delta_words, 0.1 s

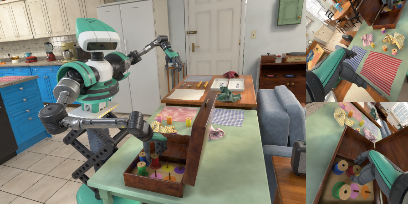R -36 488 756, 0 100 -1, 58 0 81, 44, tips 15 17 124, 23 76 126, 6 76 125, -10 40 66, -22 40 59. L 106 260 1435, 0 100 0, -56 0 83, 96, tips 15 12 123, 21 -106 124, 4 -106 125, -13 -107 122, -28 -104 102. Base. Camera 564, -3 32 95, 100 9 0

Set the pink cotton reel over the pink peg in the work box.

R up 24 away 1 open 7t500497500i500504500m500504500r500500499l501499501 B500500500
